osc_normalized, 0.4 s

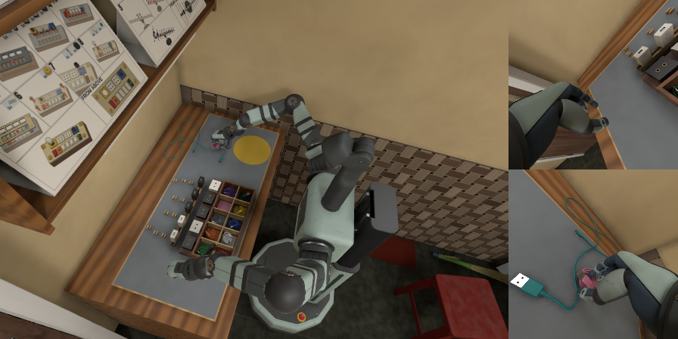R 571 -397 33, 2 1 -100, 97 -25 2, 15, tips 13 20 105, 13 59 105, 5 36 62, -8 34 55. L 502 291 159, 0 0 -100, -100 0 0, 14, tips 13 -21 104, 13 -58 105, 5 -37 62, -8 -34 55. Base. Camera 292 559 1224, 4 -59 -81, -97 -21 10

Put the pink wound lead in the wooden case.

[-0.001, -0.001, -0.002, 0.001, -0.001, -0.009, 0.75, -0.001, 0.033, 0.000, 0.001, -0.025, 0.001, 0.000, 0.000, 0.000, 0.000, 0.000, 0.000, 0.000, 0.000, 0.000, 0.000, 0.000, 0.000, 0.65, 0.000, 0.000, 0.000, 0.000, 0.000, 0.000, 0.000, 0.000, 0.000, 0.000, 0.000, 0.000, 0.000, 0.000, 0.000]
